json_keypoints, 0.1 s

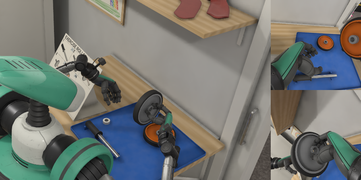R 508 -89 1138, 7 100 -2, 98 -7 19, 26, tips 15 27 124, 25 67 126, 5 70 126, -11 43 56, -22 42 51. L 477 96 1092, -18 -64 -74, -97 0 24, 47, tips 15 -16 124, 21 -77 125, 4 -78 125, -13 -77 122, -27 -80 110. Base. Camera -454 -726 2026, 65 50 -57, 66 -75 10
{"right": {"points": [498.9, -209.0, 1139.5, 485.2, -87.7, 1133.2, 530.3, -90.9, 1142.1], "thumb": [15.1, 26.9, 124.1], "index": [24.6, 66.6, 125.7], "middle": [4.8, 69.5, 125.6], "ring": [-10.6, 42.8, 55.6], "little": [-22.1, 41.7, 50.5]}, "left": {"points": [498.7, 173.8, 1181.4, 444.9, 96.3, 1100.1, 509.7, 96.6, 1084.3], "thumb": [14.8, -15.7, 124.1], "index": [20.9, -77.1, 125.4], "middle": [4.3, -77.6, 125.3], "ring": [-12.5, -77.4, 121.8], "little": [-27.1, -80.1, 109.5]}, "base": [0.0, 0.0, 0.000]}

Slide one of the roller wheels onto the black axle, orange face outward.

{"right": {"points": [497.9, -218.7, 1154.0, 491.9, -98.5, 1141.3, 522.1, -100.2, 1149.4], "thumb": [19.1, 61.7, 109.1], "index": [20.6, 47.6, 118.7], "middle": [5.1, 50.6, 117.7], "ring": [-10.7, 42.6, 55.8], "little": [-21.7, 41.6, 50.5]}, "left": {"points": [479.7, 174.2, 1166.9, 428.1, 112.7, 1071.7, 493.6, 110.3, 1060.9], "thumb": [14.6, -15.5, 124.1], "index": [20.8, -77.2, 125.4], "middle": [4.3, -77.7, 125.2], "ring": [-12.5, -77.3, 121.8], "little": [-27.0, -80.3, 109.5]}, "base": [-0.1, 0.0, 0.000]}
